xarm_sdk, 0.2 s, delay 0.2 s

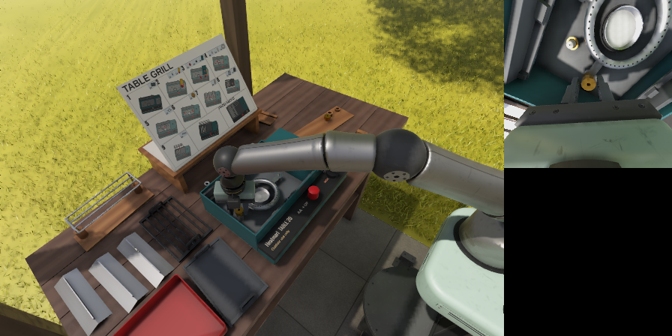R 627 358 72, 0 0 -100, -77 -63 0, 34. Base. Camera 258 635 775, 48 -46 -75, -74 -67 -7
arm.set_servo_cartesian([627.4, 358.3, 71.9, -180.0, -0.3, -50.6])
arm.set_gripper_position(260)
base.move(0.0, 0.0, 0.0)

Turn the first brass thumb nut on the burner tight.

arm.set_servo_cartesian([627.1, 358.5, 72.2, -180.0, 0.0, 3.2])
base.move(0.0, 0.1, 0.0)
